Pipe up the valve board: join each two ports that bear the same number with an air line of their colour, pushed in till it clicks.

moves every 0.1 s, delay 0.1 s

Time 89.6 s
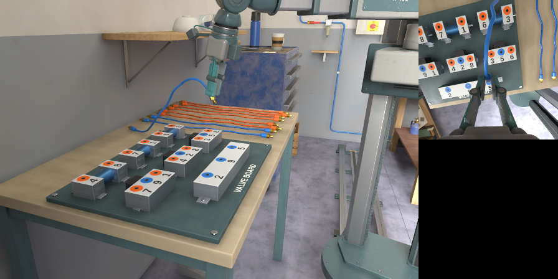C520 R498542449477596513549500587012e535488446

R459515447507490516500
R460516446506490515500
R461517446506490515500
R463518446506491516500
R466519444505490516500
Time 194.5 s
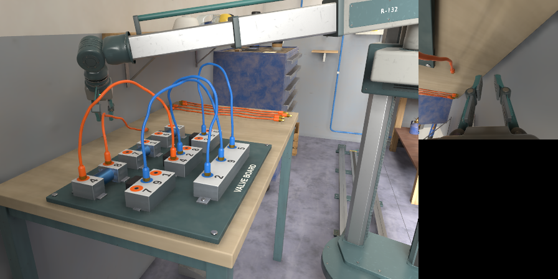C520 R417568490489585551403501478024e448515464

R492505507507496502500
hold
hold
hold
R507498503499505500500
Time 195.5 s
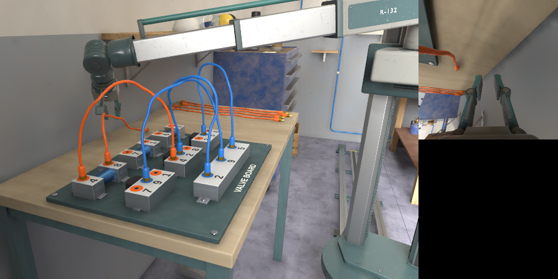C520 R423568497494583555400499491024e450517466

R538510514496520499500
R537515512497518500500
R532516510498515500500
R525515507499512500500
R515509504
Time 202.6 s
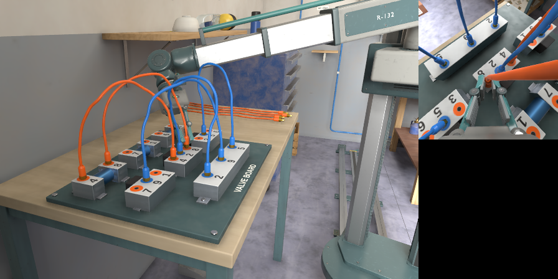C520 R484571445531575441411500453012e490523479

R500517499
R500516499
hold
hold
R500511499
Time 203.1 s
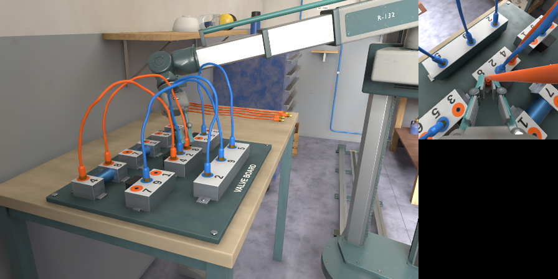C520 R484572445531575441412500453012e490524480

R500507499502500500500
R500502500501500500500
R500499500
R500498500
R500498500500500500500
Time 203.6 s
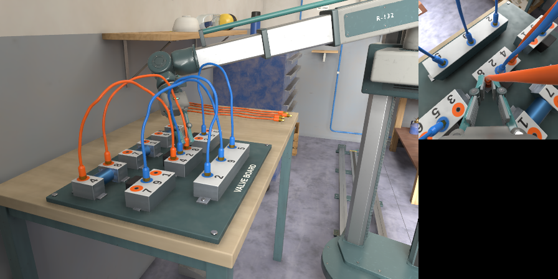C520 R484572445531575441412500453012e490524480

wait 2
R500499500500500499511
R499498501
R496488508500500500500
R491479515501501501500
R485473514506503504500
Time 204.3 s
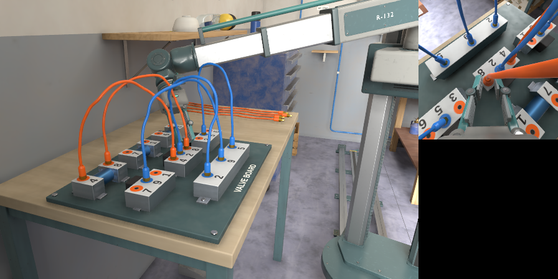C520 R482568448531575442411500454024e489520482

R482473508512505507500
R484476506516508508500
R487478509517511508500
R491480515516514506500
R493481518515516505500
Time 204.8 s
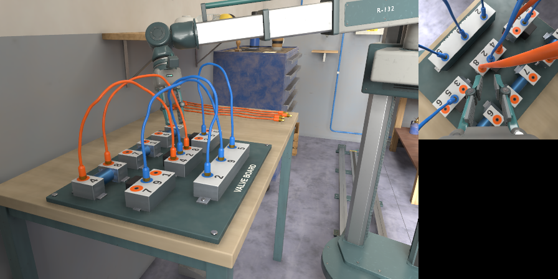C520 R476558452518588455407500464024e490507479

R495482521515517504500
R497483523515517504500
R498483525514517503500
R499483525514518502500
R500485526514518501500
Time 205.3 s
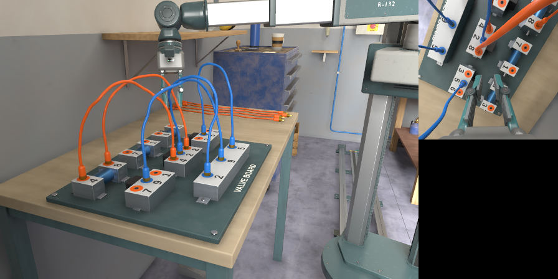C520 R475550462503596474401500489024e497495478

R503486527513518500500
R507489528513519499500
R510492529512519499500
R513495529512519498500
R516498530511519498500
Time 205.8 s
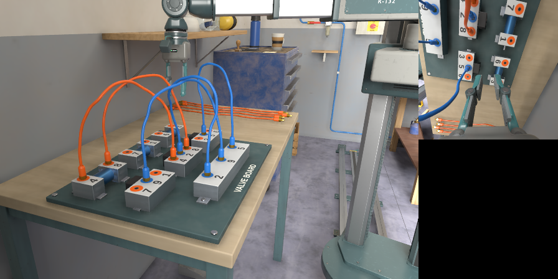C520 R477545474499600493402500519024e502488479

R519501531511520497500
R521503531510520496500
R523504531509520495500
R525506531509520495500
R527508532509520495500
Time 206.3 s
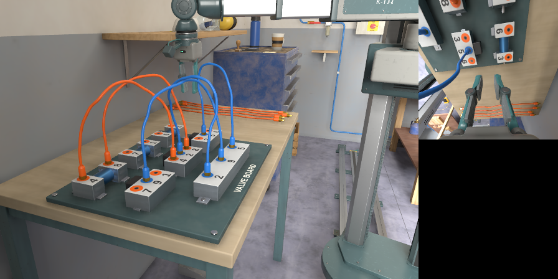C520 R486545488505600508412501548024e508488483

R528509532508521495500
R530510532507521494500
R531511532507521494500
R532513533506520493500
R533514532506520493500
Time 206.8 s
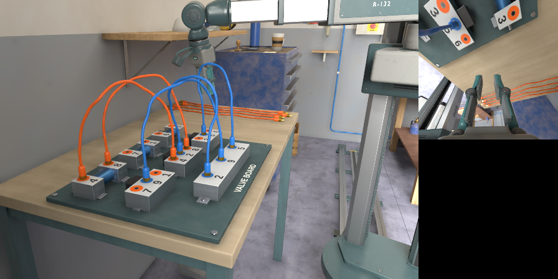C520 R501550504519597516435500576024e515494493

R534515533505521493500
R536515532505521492500
R536516533504521492500
R537517532504521492500
R536517533503521492500
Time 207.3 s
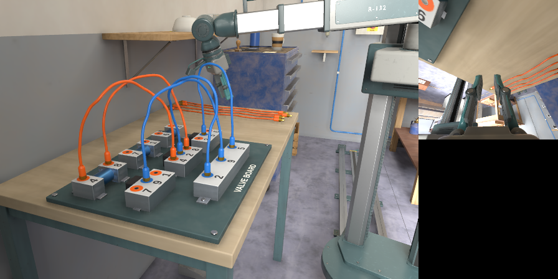C520 R516557517534593514460501592024e520500504

R537516532503521492500
R537517532502521492500
R536517532501521492500
R536517532501521492500
R536516532501521492500
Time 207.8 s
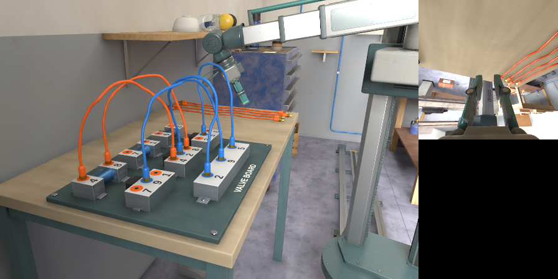C520 R533565532548587503492501600024e528509521

R537517532500521492500
R536517532499520492500
R534516530499519492500
R531514527499518493500
R525511522499515494500
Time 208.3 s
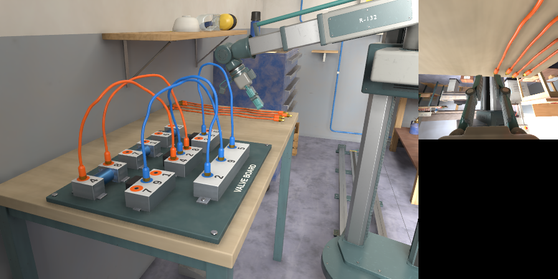C520 R549572546557581485524501597024e537519542

R519509517499511496500
R511505510499506497500
R505502505500503499500
hold
R500500500
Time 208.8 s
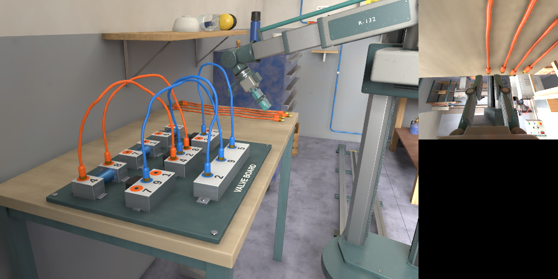C520 R556575551558578476537500593024e543524553

hold
R502501499
R511508496499500497500
R520515493498501495500
R523519492498501493500
R520519493498501494500
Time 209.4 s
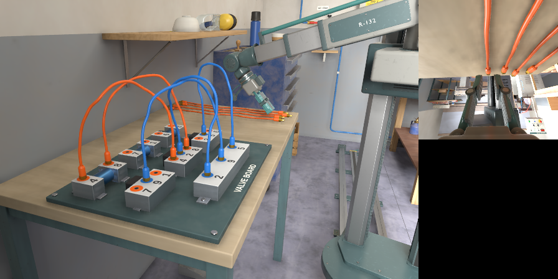C520 R560578550561575475538500593024e545527552

R514517495498501495500
R509514497
R504509498499500498500
hold
hold
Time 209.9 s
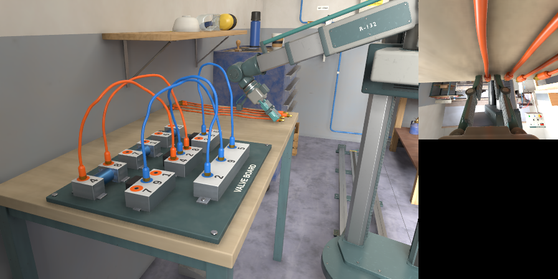C520 R565585548565571473538500592024e548535551

R500500500
R500500500500500500476
hold
hold
hold
hold
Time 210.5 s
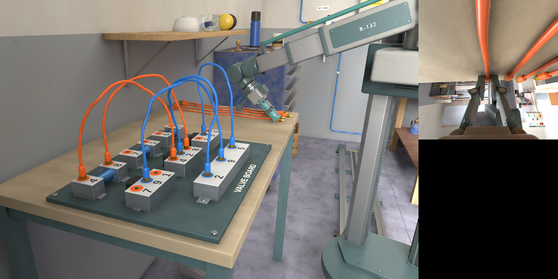C520 R565585548565571473538500592013e548536551

hold
hold
hold
hold
hold
R499488496502499504500
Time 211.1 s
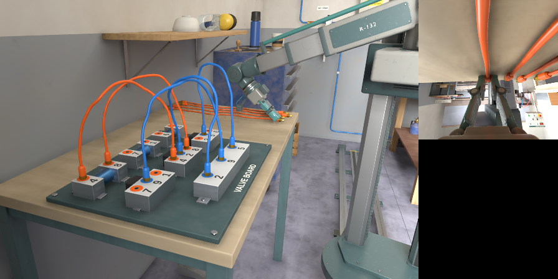C520 R565585548565571473538500592012e548536551

R497477490504498509500
R492472479505495514500
R487476469506492517500
R481484461506489518500
R478491458505489519500
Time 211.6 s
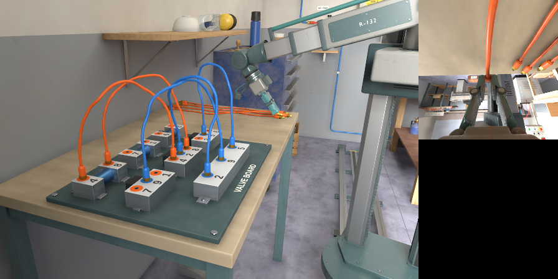C520 R561576540554582482531500595012e552523541

R476496458504488519500
R474499459503488520500
R471500462503488520500
R469500466502489521500
R467499471501490521500
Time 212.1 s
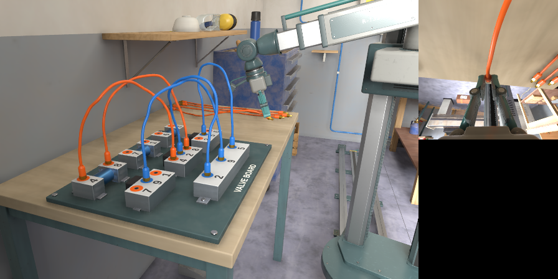C520 R550574522529596497513499599012e556514518

R465499474501490521500
R464499476500490521500
R463499478500490521500
R462498481499490522500
R461498483499490522500
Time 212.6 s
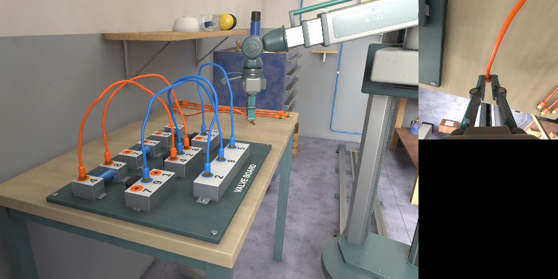C520 R534574510497600500497500600012e559511506

R461498484498491522500
R461497485497491521500
R460497486496491521500
R460497487496491521500
R459497486496491521500
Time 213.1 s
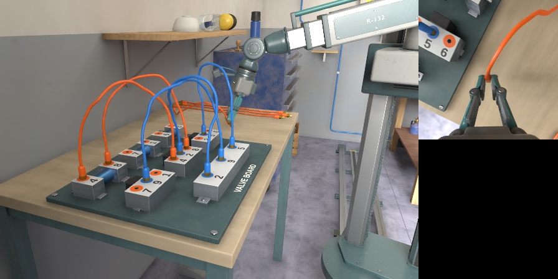C520 R516572503466594494483500599012e559512503

R458496485495490521500
R456495482494489520500
R455495479494488519500
R454495475493486518500
R453494471493484517500
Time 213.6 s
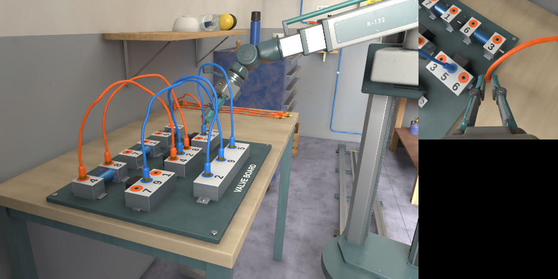C520 R494570494439576477465500594012e552519503

R452493466493482514500
R451492461494481511500
R452491455495479507500
R455490451497478504500
R459490448500478501500
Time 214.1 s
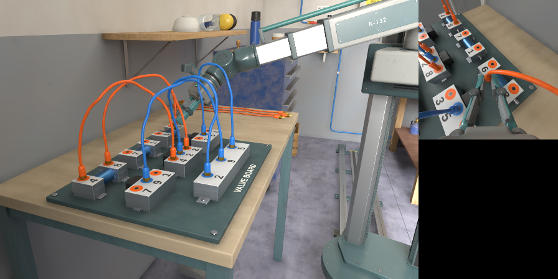C520 R475567479438564455441500581012e536523502

R462490447502478498500
R464491446503478497500
R465494446504478496500
R467497447504480497500
R470501450504483498500
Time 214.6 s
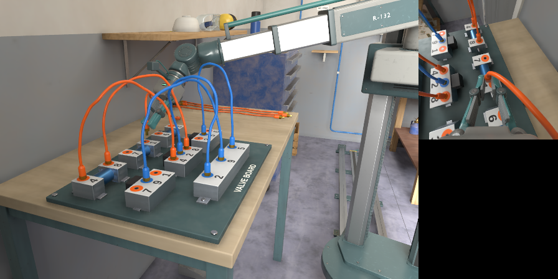C520 R457563455458568440417500556012e508519490

R476505459503488498500
R482508470502492499500
R490506483
R496503493
hold
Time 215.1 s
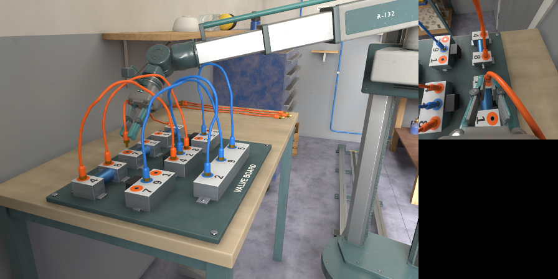C520 R448566440469571437410500543012e490520477

hold
hold
R500505500
R500510501
R500511501
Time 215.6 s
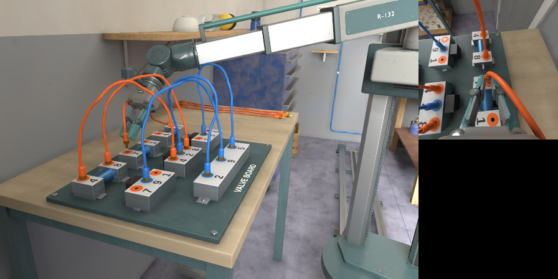C520 R448566440469571437410500543012e490520477

R500508500
R500506500
R500507500
R500508500
R500509499501500499500
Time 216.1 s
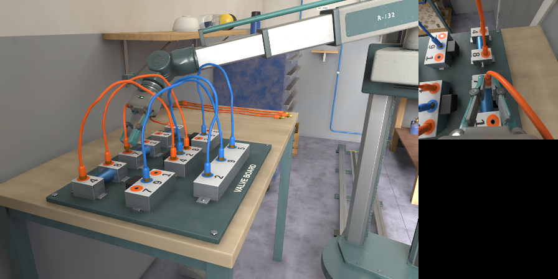C520 R448570440469571437410500543012e490524477

R500511499
R499513499503499498500
R499514499
R499516498504499498500
R499519498
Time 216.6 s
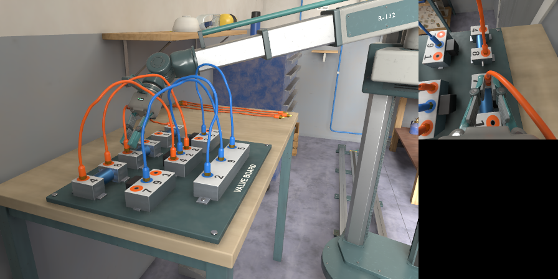C520 R448571440470571437410500543012e490525477

R499521498
hold
R499516499
R500512499502500498500
R500506499501500499500
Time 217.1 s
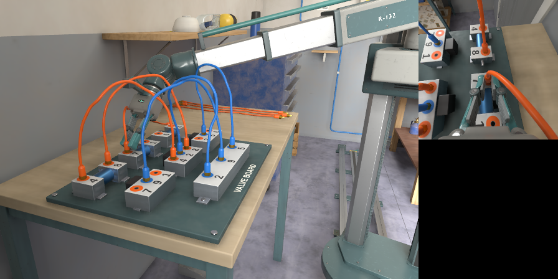C520 R448572440469571437410499543012e490526477

R500502499
R500498500501500500500
R500497500500500500500
hold
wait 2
R500498500500500500512
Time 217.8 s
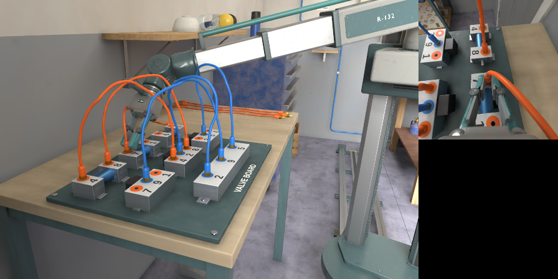C520 R448572440469571437410500543012e490526477

R501497501
R504488509
R510479518500500499500
R518479521506500497500
R524483519513500494500
R523489518518500492500
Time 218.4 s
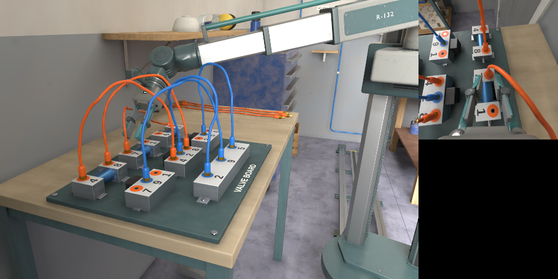C520 R451566445470573438410500543024e493520481

R520493521520499490500
R514496525521499490500
R511497528521498490500
R510498529521498491500
R508498531521497491500
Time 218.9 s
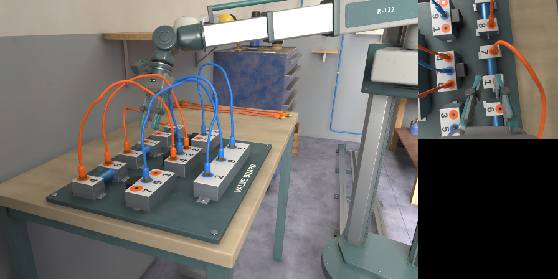C520 R460563455483591462409500542024e495507477

R507499532521497491500
R506498533521497491500
R505499534521497492500
R503500536521496492500
R500502538521496492500
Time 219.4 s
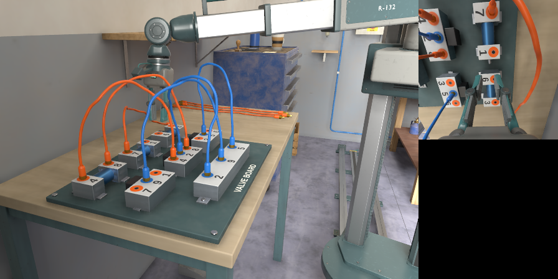C520 R464562471498600496407500538024e489502474

R497504540522496492500
R494507543522495493500
R490509546521495493500
R485512551521494493500
R480515554521494494500
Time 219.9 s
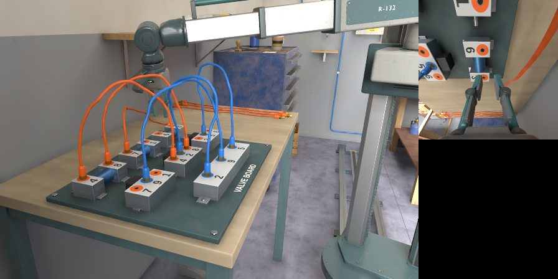C520 R462564488508596526405500531024e482506475

R478517553520493495500
R479517550519493496500
R482514542516494497500
R486511532512496497500
R491506519507498499500
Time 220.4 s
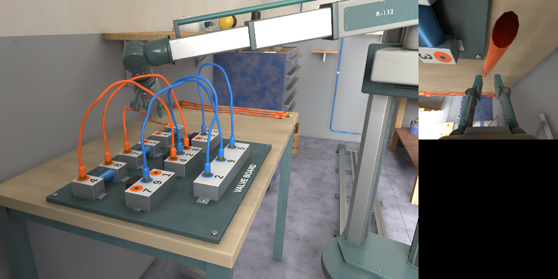C520 R454571511512584554402500522024e471519481

hold
R499501502501499500500
hold
hold
R509504506501505500500
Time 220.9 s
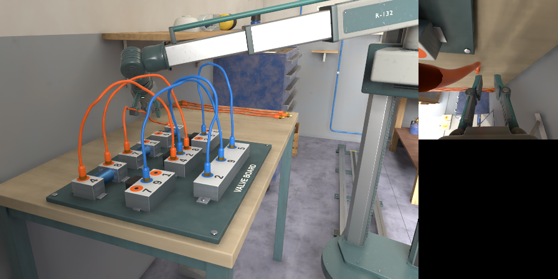C520 R451572516512580559402500520024e469522482

R518509513502510499500
R524514521502514499500
R524518524501515500500
R518520522498511501500
R512522517495506502500
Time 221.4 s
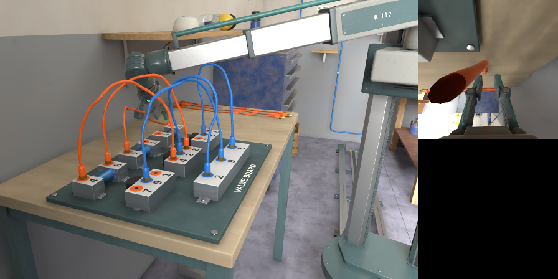C520 R458577522521579558406500534024e471526488

R506520513495502502500
R504516508495500502500
R501509505
hold
hold
